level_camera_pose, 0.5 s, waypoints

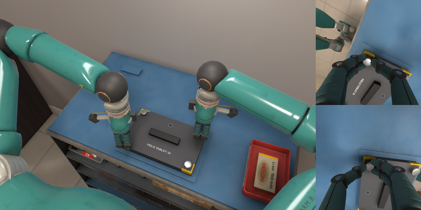R 111 647 401, 0 100 0, -24 0 -97, 9, tips 0 -13 145, 12 14 147, -12 13 146. L -118 648 376, 0 100 1, 1 -1 100, 9, tips 0 13 145, 12 -12 146, -12 -13 146. Base. Camera 700, -3 79 61, 100 4 0
R528662350500600500476500403009t500500500i500500500m500500500 L470662344500600501501499600009t500500500i500500500m500500500 B500500500

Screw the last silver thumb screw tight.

R528662350500600499401500483000t500514493i500488495m500488495 L471662344500600501592500540000t500485493i500513495m500513495
